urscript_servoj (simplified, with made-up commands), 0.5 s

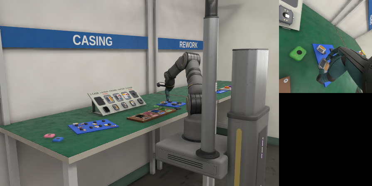R joints 53 37 16 79 -31 33 33, 490 -393 46, 0 0 -100, 59 -81 0, 21, tips 13 15 91, 14 62 91, 5 37 57. Torso joints 417. Base. Camera -432 1001 364, 64 -76 -15, -77 -64 -2
servoj([0.9197, 0.6404, 0.2846, 1.3707, -0.5452, 0.5683, 0.5716])
rq_move(187)
set_thumb([0.013, 0.015, 0.091])
set_index([0.014, 0.062, 0.091])
set_middle([0.005, 0.037, 0.057])
set_torso([0.417])
set_base([0.000, 0.000, 0.0000])

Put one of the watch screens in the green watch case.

servoj([1.6632, 0.5809, 1.0889, 1.8592, -0.2628, 0.4616, -0.4960])
rq_move(195)
set_thumb([0.013, 0.016, 0.090])
set_index([0.014, 0.059, 0.090])
set_base([0.000, 0.000, 0.0005])
